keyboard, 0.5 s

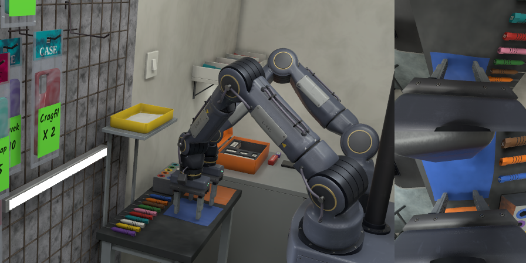R 82 690 1600, -2 100 -5, -93 0 37, 60. L 40 691 1495, 2 100 5, -93 0 36, 60. Base. Camera 713, 3 28 96, 99 -10 0

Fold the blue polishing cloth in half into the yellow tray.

R> a1 f6 L> f5 w1
